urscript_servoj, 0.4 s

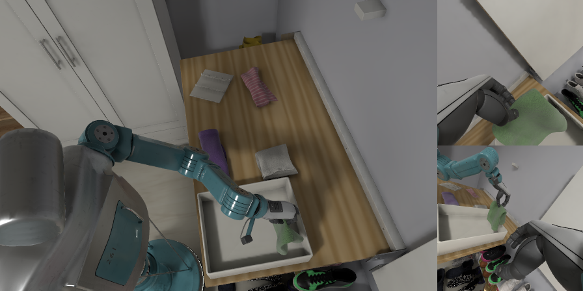R joints 56 49 -43 95 95 -66 -16, 508 -190 1032, -11 30 -95, 63 75 17, 51, tips 15 14 124, 21 79 125, 4 80 125. L joints 53 13 -42 96 2 -96 52, 593 130 1014, 16 5 -99, -95 -26 -17, 6, tips 14 -37 123, 21 -57 124, 5 -58 125. Torso joints 349. Base. Camera 523 -174 1915, -15 52 -84, 99 12 -11
servoj([0.9748, 0.8606, -0.7420, 1.6566, 1.6523, -1.1472, -0.2863]) # right
rq_move(121) # right
set_thumb([0.015, 0.014, 0.124]) # right
set_index([0.021, 0.079, 0.125]) # right
set_middle([0.004, 0.080, 0.125]) # right
servoj([0.9178, 0.2262, -0.7255, 1.6836, 0.0374, -1.6806, 0.9099]) # left
rq_move(239) # left
set_thumb([0.014, -0.037, 0.123]) # left
set_index([0.021, -0.057, 0.124]) # left
set_middle([0.005, -0.058, 0.125]) # left
set_torso([0.349])
set_base([0.000, 0.000, 0.0000])

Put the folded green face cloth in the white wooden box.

rq_move(122) # right
servoj([0.8731, 0.2245, -0.7294, 1.6357, 0.0336, -1.6201, 0.9197]) # left
rq_move(255) # left
set_thumb([0.016, -0.047, 0.120]) # left
set_index([0.020, -0.051, 0.122]) # left
set_middle([0.004, -0.055, 0.123]) # left
